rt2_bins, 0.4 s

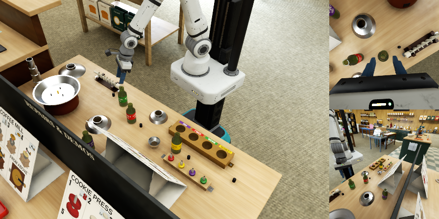R 473 -147 185, 27 -10 -96, -32 -95 0, 46. Camera 1032 822 1086, -47 -52 -72, -76 66 2

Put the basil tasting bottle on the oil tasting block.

0 128 133 105 128 128 128 148
